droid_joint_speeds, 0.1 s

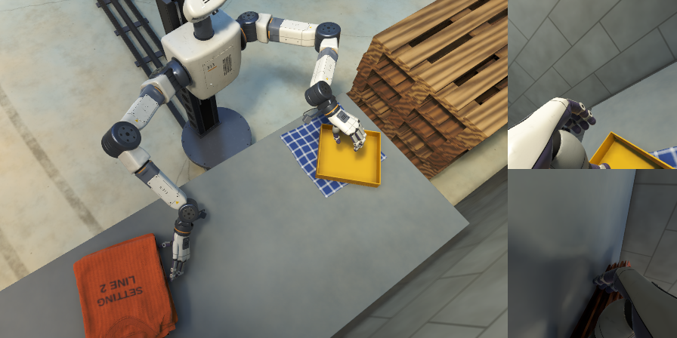R joints -55 125 21 84 48 -59 42, 569 -641 822, -25 -77 -58, 97 -24 -11, 96, tips 16 -13 123, 21 106 124, 4 106 125, -12 107 122, -38 122 87. L joints 101 28 -88 87 41 -74 72, 728 113 1002, 42 5 -91, -90 -12 -42, 60, tips 15 -9 124, 21 -84 125, 4 -84 125, -12 -85 122, -28 -87 109. Torso joints 530. Base. Camera 881 -526 2006, -28 29 -91, 68 73 2

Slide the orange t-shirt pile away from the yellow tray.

[0.02, -0.06, -0.05, -0.07, -0.12, 0.11, -0.05, 0.00, 0.000, 0.000, 0.000, 0.000, 0.000, 0.000, 0.000, 0.000, 0.000, 0.000, 0.000, 0.000, 0.000, 0.000, 0.000, 0.00, 0.00, 0.00, 0.00, 0.00, 0.00, 0.00, 0.37, 0.000, 0.000, 0.000, 0.000, 0.000, 0.000, 0.000, 0.000, 0.000, 0.000, 0.000, 0.000, 0.000, 0.000, 0.000, 0.000, 0.000, 0.000, 0.00]
